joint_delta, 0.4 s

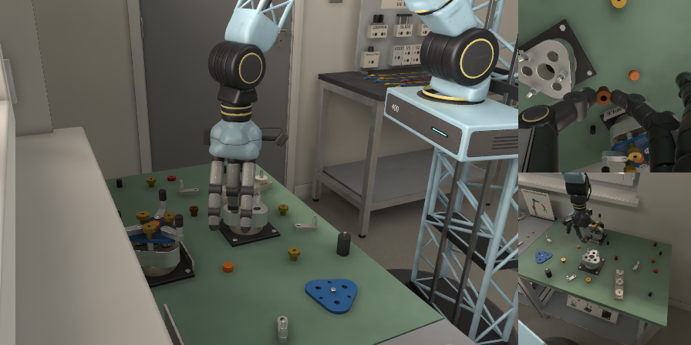R joints -4 36 14 114 -14 31 -45, 639 167 126, 1 2 -100, 29 96 2, 16, tips 0 -22 175, 30 98 175, 0 17 177, -30 94 176. Torso joints 479. Base. Camera 792 1020 562, -21 -89 -40, -98 22 2

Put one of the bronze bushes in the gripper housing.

R596453512577507477424485t500517493i500497501m500474488r500500500 B500500500
